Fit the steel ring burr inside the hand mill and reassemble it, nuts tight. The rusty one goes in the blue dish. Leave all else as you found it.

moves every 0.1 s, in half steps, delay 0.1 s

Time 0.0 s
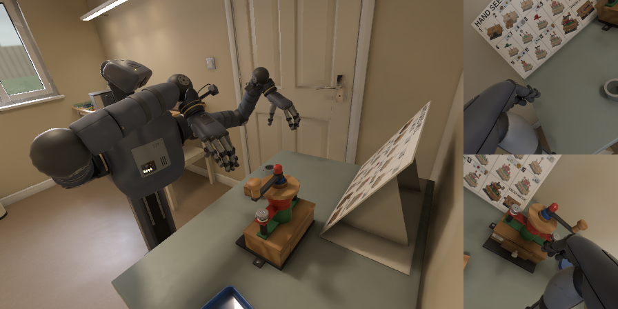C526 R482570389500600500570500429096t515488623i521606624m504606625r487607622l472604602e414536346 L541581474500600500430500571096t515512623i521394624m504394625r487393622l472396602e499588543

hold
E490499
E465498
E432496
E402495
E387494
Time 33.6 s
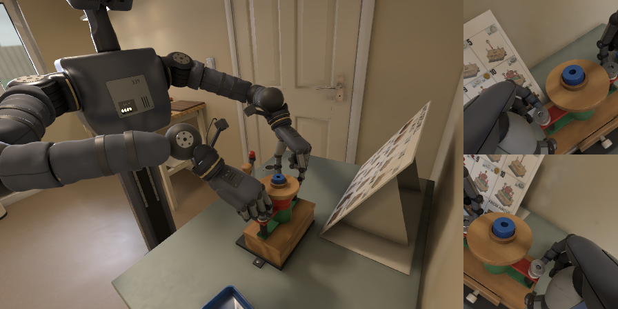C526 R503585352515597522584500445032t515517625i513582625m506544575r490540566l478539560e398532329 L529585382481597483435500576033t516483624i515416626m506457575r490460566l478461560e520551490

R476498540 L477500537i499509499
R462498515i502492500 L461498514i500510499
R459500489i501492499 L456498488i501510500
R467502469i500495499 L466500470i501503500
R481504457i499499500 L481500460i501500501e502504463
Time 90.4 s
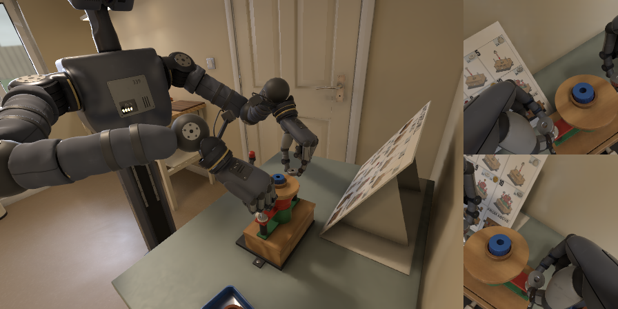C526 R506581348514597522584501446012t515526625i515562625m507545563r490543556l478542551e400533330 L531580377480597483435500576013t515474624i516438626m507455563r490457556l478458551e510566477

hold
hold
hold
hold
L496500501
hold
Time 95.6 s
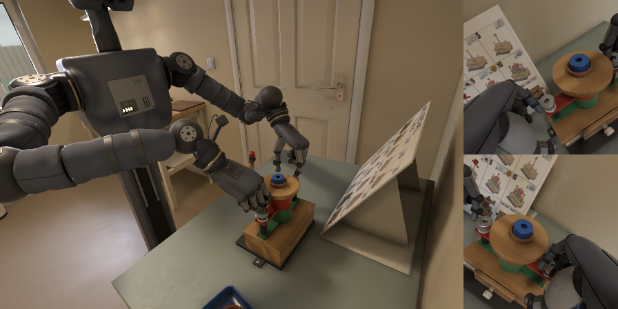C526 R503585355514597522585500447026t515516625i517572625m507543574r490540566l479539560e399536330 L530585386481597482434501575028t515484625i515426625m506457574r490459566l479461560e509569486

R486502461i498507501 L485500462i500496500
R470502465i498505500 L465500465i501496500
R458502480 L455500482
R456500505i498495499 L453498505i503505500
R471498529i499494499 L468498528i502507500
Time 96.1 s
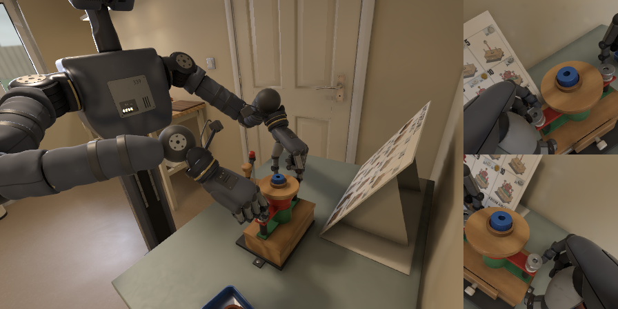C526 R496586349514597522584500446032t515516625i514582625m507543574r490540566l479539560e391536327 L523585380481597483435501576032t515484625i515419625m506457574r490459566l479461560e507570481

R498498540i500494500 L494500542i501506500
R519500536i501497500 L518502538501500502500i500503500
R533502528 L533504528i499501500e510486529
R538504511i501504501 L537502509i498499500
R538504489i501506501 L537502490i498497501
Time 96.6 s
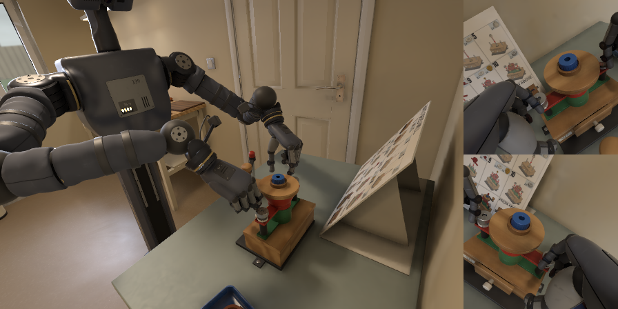C526 R500585357514597522584500446027t515516625i515572625m507543574r490540566l479539560e397537329 L526585388481597483435500576028t515484625i516426625m506457574r490459566l479461560e508569489

R525502469i500507501 L522500471i499497500
R505502456i500508501 L502502460
R484500458i499507500 L485500462
R470500465 L466500467i501497501
R459500482i498498500 L456500484
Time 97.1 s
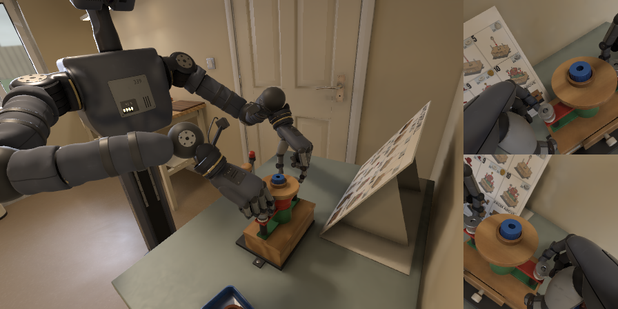C526 R501585350514597522585500447033t515516625i516585626m507543574r490540566l479539560e395536328 L528585381481597483434500575032t515484625i513418625m506457574r490459566l479461560e509569481

R458500506500502500500i498494500 L454498506i503505500
R473500528i499492500 L469498530i502508500
R498498540i500493499 L496500541i501506499
R517500537i501495499 L517502537
R533500531 L533504528
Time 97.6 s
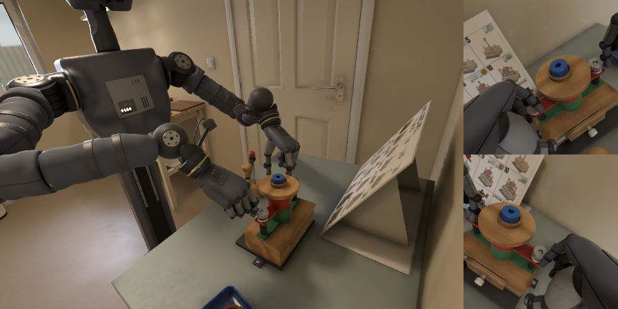C526 R495585354514597521584500445028t515516625i514575625m507543574r490540566l479539560e391536327 L522585385481597483435501576029t515484625i517425625m506457574r490459566l479461560e507570485

R538502511 L539504512i498499500
R538502489i501505501 L537502490i498497501
R525504469i500506501 L522500471
R505502456i500507501 L501500461i500497500
R484502458i499507501 L482500462
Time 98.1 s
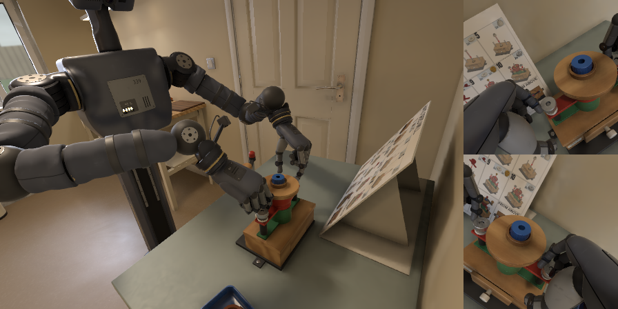C526 R503585354514597522584500446029t515516625i517577625m507543574r490540566l479539560e398536330 L530585384481597483434500575029t515484625i514424625m506457574r490459566l479461560e509568484

R470502465i498504500 L466500467i501498500
R459500482i498498500 L456500484i502502500
R458500506i498494500 L454498506i502505500
R473498528i500493500 L469498530i502508500
R496498541i501493500 L496498541i501506500
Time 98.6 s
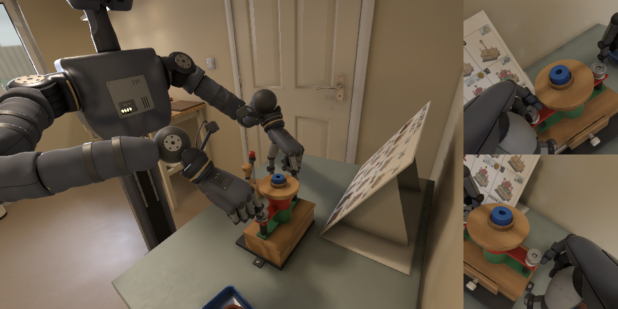C526 R495586351514597522584500445031t515516625i514580626m507543574r490540566l479539560e391536327 L521585381481597483435500576030t515484625i516421625m506457574r490459566l479461560e507570483

R517500537 L518502538i500504500
R534500533 L532504529
R539502512i501502500 L537504512i498499500
R539502491i501505500 L537504490i498497500
R525502469i500505500 L523500470i499497500
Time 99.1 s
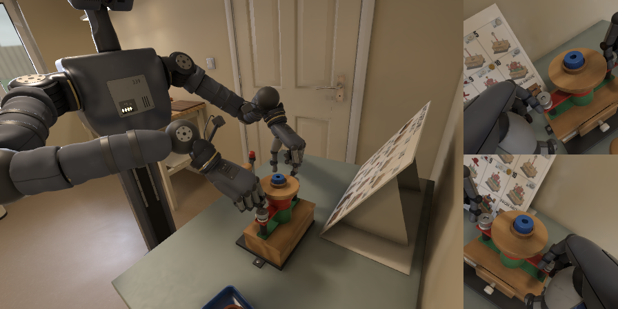C526 R502586357514597522584500446027t515516625i516572625m507543574r490540566l479539560e398537330 L528585387480597483434500575028t515484625i515426625m506457574r490459566l479461560e508569488

R503500457i499507500 L502500460
R483500461 L483498463i500497501
R468500466i498502500 L466498470i501497501
R457500483i498497500 L457498485
R457500507i499494500 L454500506i502505500
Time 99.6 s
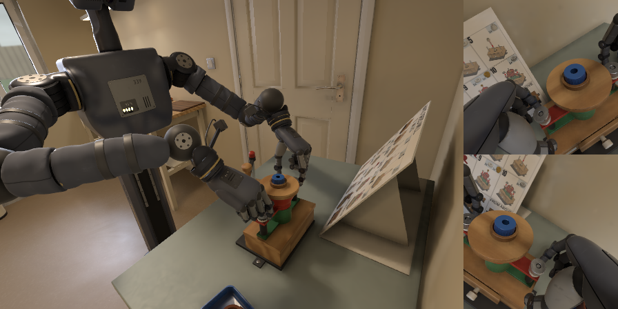C526 R499586349514597521584500446032t515516625i514583625m507543574r490540566l479539560e393536328 L526585379481597483434500575033t515484625i514416626m506457574r490459566l479461560e508570481

R473498528i500493500 L468500528i502508499
R498498540 L494500542i501508499
R517500537i501498500 L518502538
R534502533 L532504529
R539502512i502504501 L538504513i499498500
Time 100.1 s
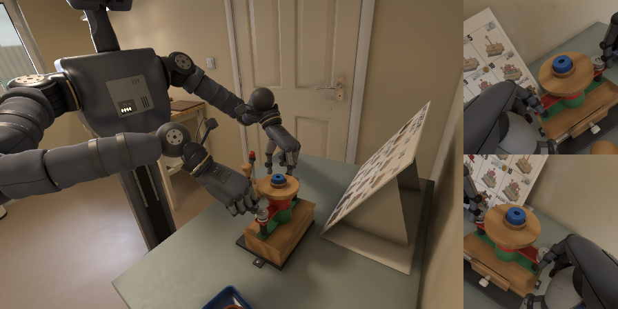C526 R497586356514597521584500445027t515516625i515572625m507543574r490540566l479539560e395537329 L524585387481597483435501576027t515484625i517427625m506457574r490459566l479461560e508570488

R539502491i501506501 L538502492
R525502469i500507501 L523500470i499497500
R505502456i499507500 L502500460
R496500462 L495498463i499496501
R501500468 L497498471
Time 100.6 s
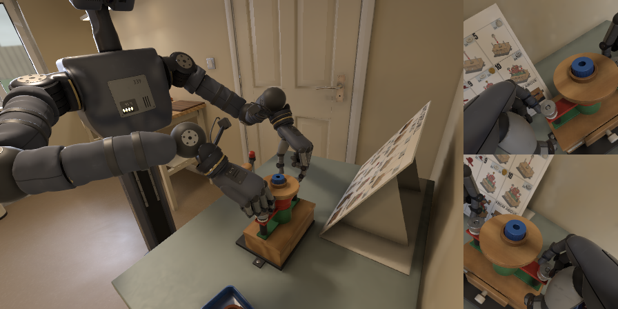C526 R503586351514597522584500446031t515516625i516582626m507543574r490540566l479539560e398536329 L530586382480597483434500575030t515484625i514421625m506457574r490459566l479461560e509569482

R504498481i498498499 L501498480
R504498492i499497500 Li501501500
Ri500497500 L504500502i501501500
R502500503
Li500501500
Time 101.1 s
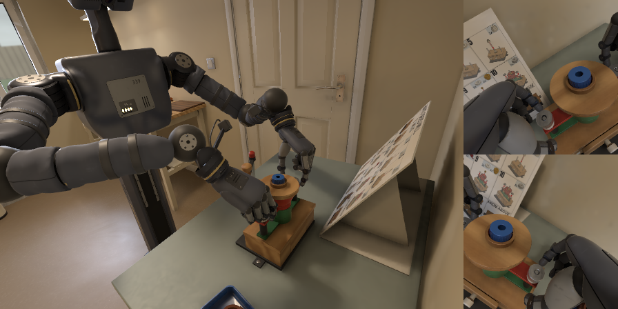C526 R504586349514597522584500446030t515516625i515578625m507543574r490540566l479539560e398536329 L530585380480597483435500576030t515484625i515422626m506457574r490459566l479461560e509568480

L497500499
hold
hold
hold
R493500504 L492500506
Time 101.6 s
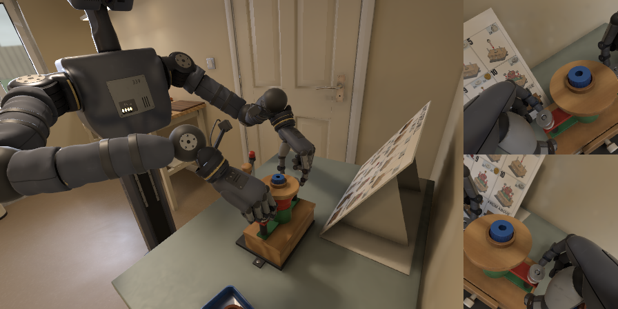C526 R504586349514597521584500446029t515516625i515578625m507543574r490540566l479539560e398536330 L530586380480597483435500576030t515484625i515422626m506457574r490459566l479461560e509569480

R486498507 L484498508
R475498502 L475498502
R466498496 L466500496
R463500505i500495500 L459500503i501506500
R464500522i501493500 L462500518i501509499
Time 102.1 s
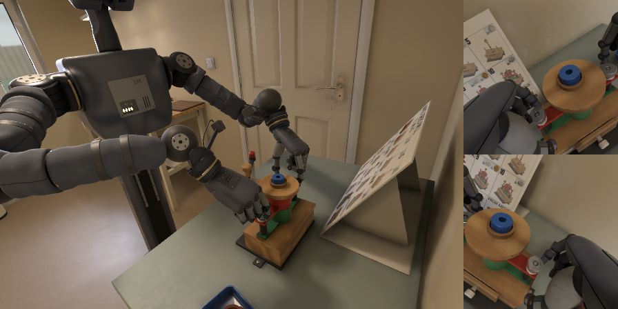C526 R498586349514597521584500445032t515516625i514583625m507543574r490540566l479539560e393536327 L524586380481597483434500575033t515484625i515416626m506457574r490459566l479461560e507570481

R480500535i501492500 L480498535i501511499
R503498544i502492500 L503498541i500510499
R524498537i501496500 L525500534
R537500523 L535504520i499500500
R537502497i500502500 L535502498i500497501
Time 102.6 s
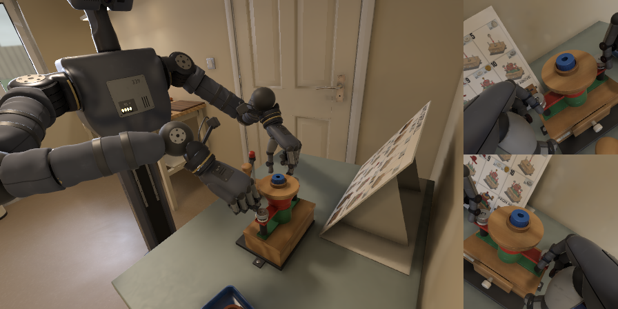C526 R499586357514597521584500446026t515516625i516571625m507543574r490540566l479539560e396537329 L525585388481597483434500576028t515484625i515427625m506457574r490459566l479461560e508570488

R529500478i500505500 L529500478i500496501
R513500465i499507500 L511498466
R496502457i498508500 L493500461i500494500
R478502459i498508500 L475500462i500493500
R461502463i497503500 L456500467i501494500
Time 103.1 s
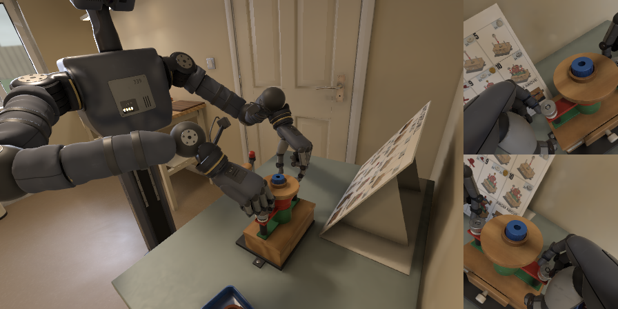C526 R502586352514597521584500447032t515516625i516583625m507543574r490540566l479539560e396536329 L529586382481597483433500575031t515484625i513419625m506457574r490459566l479461560e508569482

R455500489 L449498488e496506501
R459498518i499494500 L455498515i503506501
R485498539i500495500 L485498539i502505501
R511500541i501497500 L511500541i500504500
R528502532 L528502532
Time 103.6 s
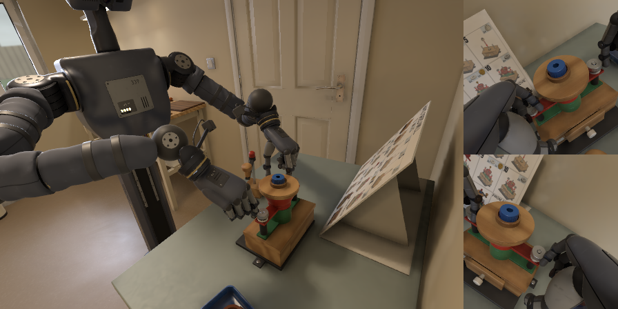C526 R495586353514597521584500445029t515516625i514577625m507543574r490540566l479539560e391537327 L521585384481597483435501576030t515484625i517423626m506457574r490459566l479461560e507570484

R535500520 L534504518
R538502499i501506501 L539504501i498497500
R534502480i500507501 L536504481i498496500
R517502465i500508501 L516502466i499496500
R496502455i499507500 L494500458i500496500
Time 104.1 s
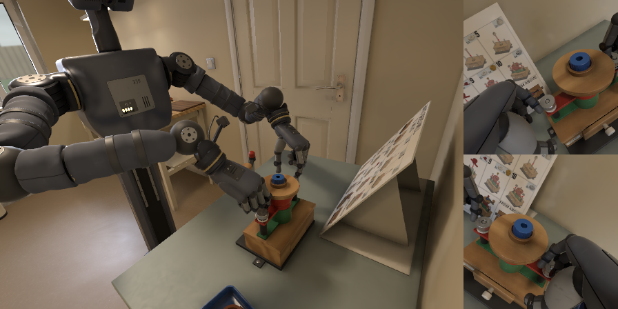C526 R503586355514597521584500446029t515516625i516578626m507543574r490540566l479539560e399536330 L530586385480597483434500575029t515484625i514423625m506457574r490459566l479461560e509568485

R472502461i499504500 L474498464
R464500471 L459498474
R486500478i498495500 L455498496
R516498487i499492500 L460500519i502507501
R535498517 L486502536i501507500
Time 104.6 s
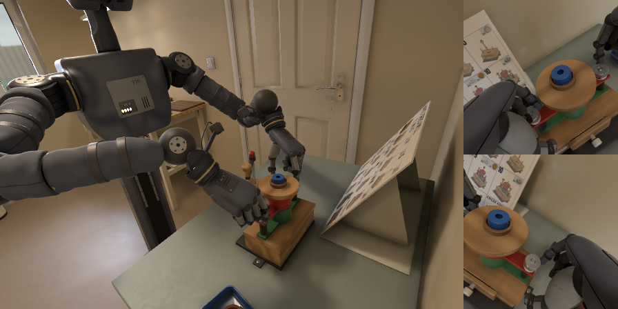C526 R500586347514597522584500446031t515516625i514580626m507543574r490540566l479539560e395536328 L521585381481597483435500576031t515484625i515419626m506457574r490459566l479461560e507570482

R535500546 L509502539i501506500
R512502543 L527500533
R488500522 L534502523i499499500
R482500491 L536502500i498497500
R484500472 L529502478i498497500
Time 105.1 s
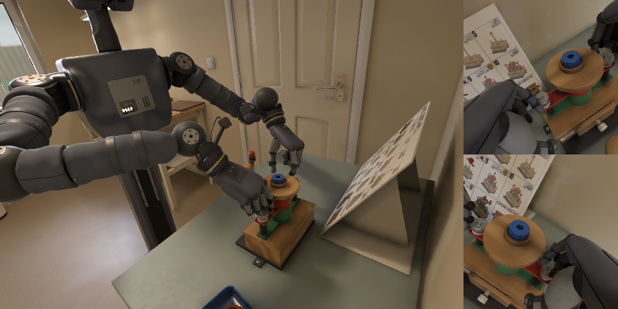C526 R503586354514597522584500446031t515516625i515581626m507543574r490540566l479539560e398536330 L527586388480597483435500576027t515484625i516427625m506457574r490459566l479461560e508569488

R475502466i500495499 L513500465i499495500
R465502465i499493499 L493500461
R485502469i499489499 L470498465i500494501
R510500479i499485499 L457496471i501496501
R530496513i500491499 L480498477i502503500
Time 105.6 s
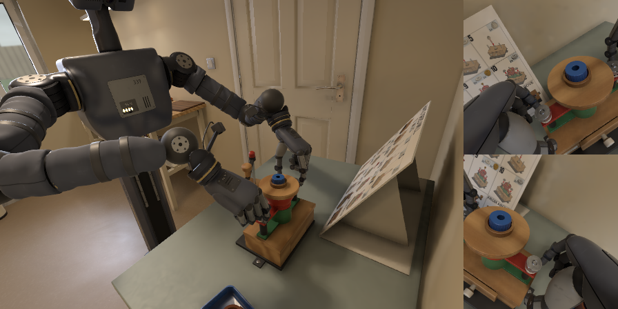C526 R501587347514597522584500446028t515516625i515575625m507543574r490540566l479539560e395536328 L526586379481597483434500575033t515484625i514415626m506457574r490459566l479461560e508570481

R532498544i500499500 L519500490i502507500
R512500547i500502501e518514512 L539500519
R491502533e497512502 L533500545i500502500
R481498496i501500500 L506498544
R481498474 L481498522
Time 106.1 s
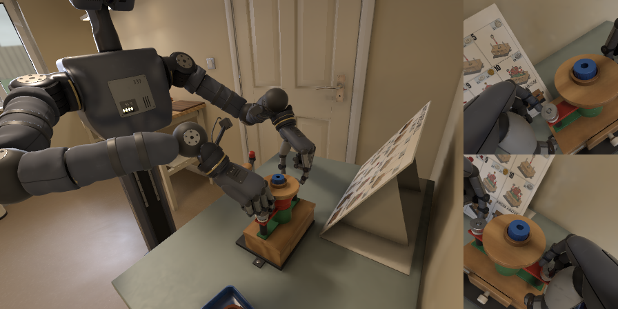C526 R503586354514597522584500446031t515516625i515580626m507543574r490540566l479539560e398537330 L531586385480597483434500576030t515484625i515422626m506457574r490459566l479461560e509568485

R474500464i500496499 L477498491
R467500464 L483500471
R485500462i497490499 L472500466
R506500470i496485499 L460498464
R522498507i498487499 L476498468i503506500
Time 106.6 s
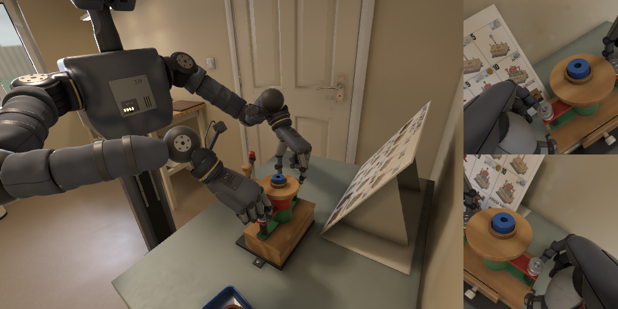C526 R501587348513597521584500446030t515516625i516580625m507543574r490540566l479539560e394537328 L528586382481597483434500575034t515484625i513415625m506457574r490459566l479461560e508569483

R527498540 L512500482i503511500
R515498548i500499500 L539500519i501504500
R494500535 L538500549i499500500
R482500502i502497500 L509498547i499499500
R480498477i501496500 L479496523
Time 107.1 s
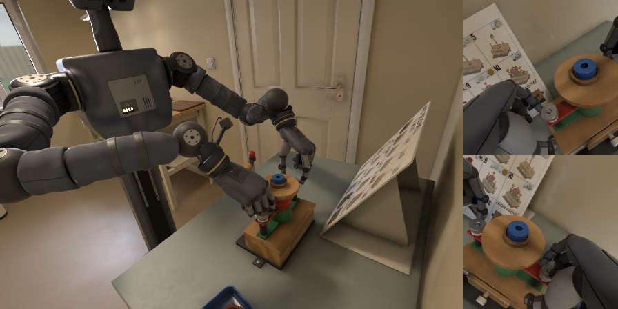C526 R503586354514597521584500446030t515516625i515579625m507543574r490540566l479539560e398537330 L531586385480596483434500576029t515484625i515423625m506457574r490459566l479461560e509568485

R470500465i500495500 L475498491
R465500461 L483500471
R483502456i496491499 L474500464i501500500
R502500453i494487498 L460498462
R513500480i496486498 L472498461
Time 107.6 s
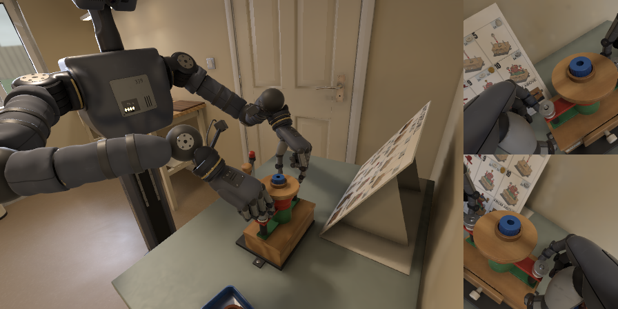C526 R502587349513597521585500447031t515516625i516581626m507543574r490540566l479539560e395537328 L529586383481597482433500574032t515484625i513418625m506457574r490459566l479461560e508569483

R521498510i499492499 L502498474i504509500
R521498520i500502501 L535498517i501504500
R517498518i501504501 L540500553i500501500
Ri501504501 L515500550i499500500
R498498501i500503500 L485498524
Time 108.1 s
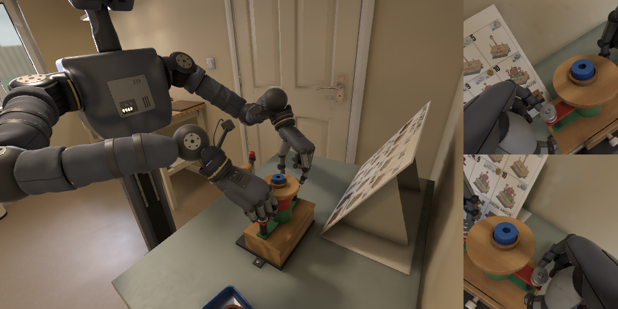C526 R506586351514597521584500446028t515516625i515576626m507543574r490540566l479539560e400537330 L531586385480596483434500576030t515484625i515423625m506457574r490459566l479461560e509568485

L476498489
L483500471
R499502496 L473500463
R498500497 L463500467i502503500
L477500469
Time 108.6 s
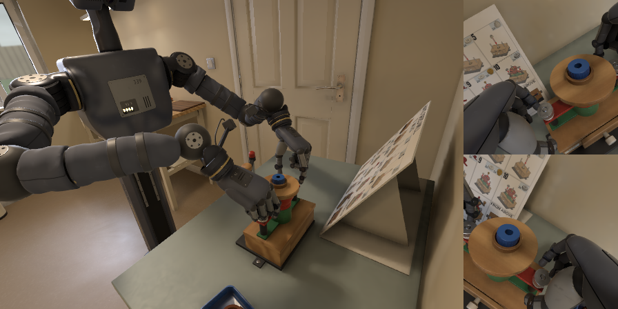C526 R506587350514597521584500446029t515516625i515578626m507543574r490540566l479539560e400536330 L527586381481597482433500575034t515484625i513415625m506457574r490459566l479461560e508570482

R491498497 L504500473i504511500
R497498499 L516498487i503510500
Li500502500
R505500504 Li499498500
hold
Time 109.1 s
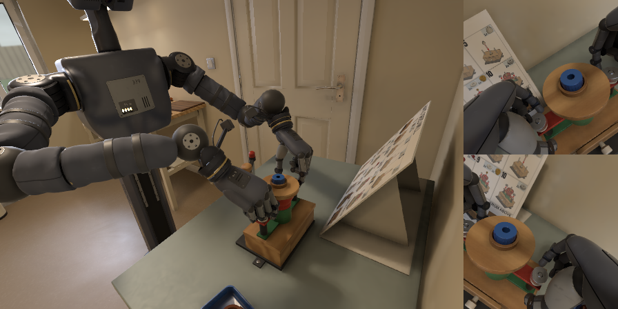C526 R505586350514597521584500446029t515516625i515578626m507543574r490540566l479539560e399536330 L528586378480597483435500576029t515484625i516425625m506457574r490459566l479461560e508569478

R497500499 Li499498500
R497500499
hold
R498500501
hold
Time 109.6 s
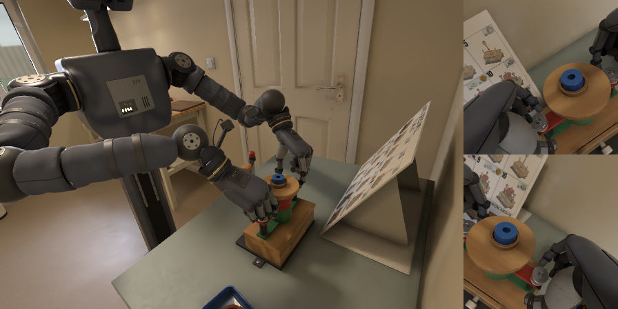C526 R505586350514597522584500446029t515516625i515578626m507543574r490540566l479539560e399537330 L528586378480597483435500576030t515484625i515423625m506457574r490459566l479461560e508569478

hold
hold
hold
L513500513
L523500523e509490525
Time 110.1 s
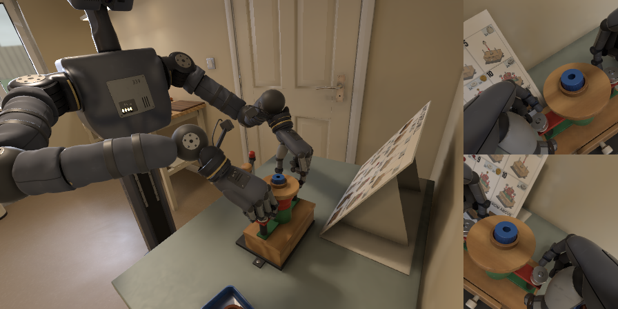C526 R505586350514597522584500446029t515516625i515578626m507543574r490540566l479539560e399537330 L529586378481597483435500576030t515484625i515423625m506457574r490459566l479461560e508569479

L518500519
hold
hold
hold
L497500492500484500500t500497500i500502500
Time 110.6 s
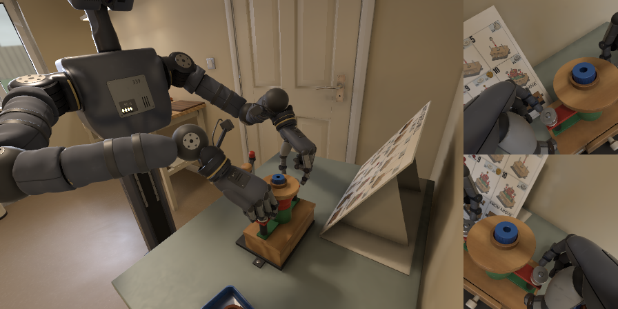C526 R505586350514597522584500446029t515516625i515578626m507543574r490540566l479539560e399537330 L531586381480597483435500576030t515484625i515423625m506457574r490459566l479461560e509568482

L497500488500470500500t500493499i500506499m500500498r500500499l500500499
R500500500 L494500487500464500500t500498500i500501500m500499500r500501500l500500499
L494498487500468500500t500495499i501505500m500500499r500500499
L496500491500480500500t500501500i500499500m500500501r500500501l500500501
hold
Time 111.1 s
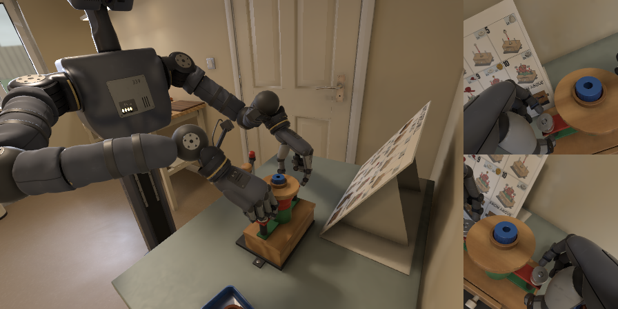C526 R505586350514597522584500446029t515516625i515578626m507543574r490540566l479539560e399537330 L530586377485596478417500556022t515478624i516427625m506456573r490460565l479461559e507571476

L501500502
hold
hold
hold
R501500497500490500500t499506500i500495500 Lt500496500i500503500
R502500496500482500500
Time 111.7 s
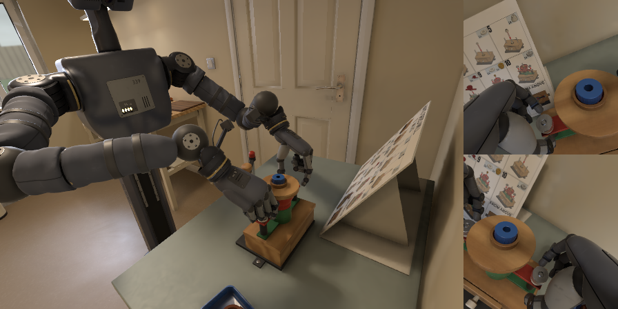C526 R505586350514597522584500446029t515516625i515578626m507543574r490540566l479539560e399537330 L530586378485596478417500556025t515480624i515425625m506456574r490460566l479461560e507571476

R503498493500476500500t500506500i500494500 Lt500496500
R504498495500474500500t500505500i500494500 Lt500497500i500503500
R504500495500476500500t500505500i500494500 Lt500497500
R504500495500478500500t500505500i500494500 Lt500497500i500503500
Rt500505500i500499500 Lt500497500i500503500
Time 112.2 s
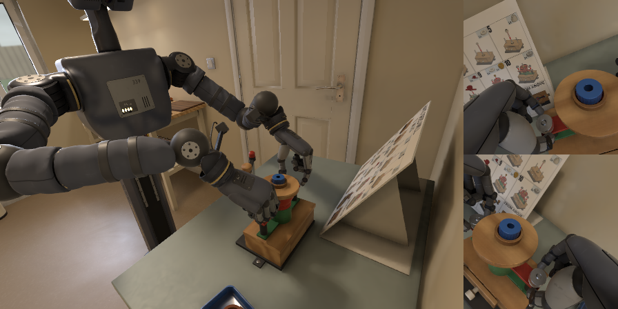C526 R505586349509597524593500464017t515525625i515569626m507543574r490540566l479539560e399535330 L531586378485596478417500556017t515475624i515429625m506457574r490460566l479461560e507571476

R500498500502496499500t500505500 Lt500497500
R498500501t500502499i500496499 Lt500497500i500503500
Rt501511497i502486497m500500499r500501498l500500499 Lt500496500
Rt502520493i503477493m500500497r500500497l500500497 Lt499500500i500499500
Rt502524492i504474491r500500497 Lt501490497i501509498m500500499r500500498l500500498
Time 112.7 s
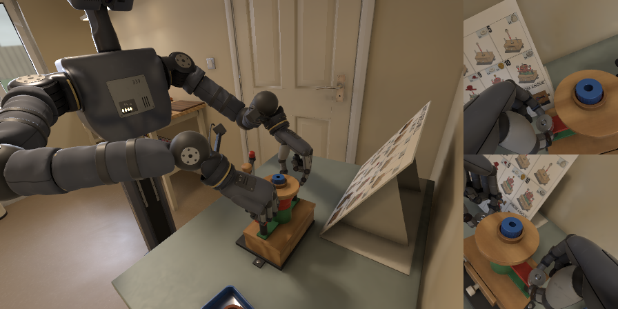C526 R506586348508596525595500469010t514530624i515566625m507543573r490540565l479540558e399535330 L531586378485596478417500556013t515472625i515432625m506457574r490460566l479461560e507571476

Rt503524491m500500497r500500497l501500497 Lt502480493i503520494m500500497r500500497l501500497
Rt504527490i505472489m500500497r500500497 Lt503473490i504526491r500500497
Rt504528489m500500497r500500497l501501498 Lm500500497r500500497l501499497
Rm500500497r500500497l500500498 Lt503474490m500500497r500500497
Rt504527489m500500497l500500498 Lm500500497r500500497l500500498
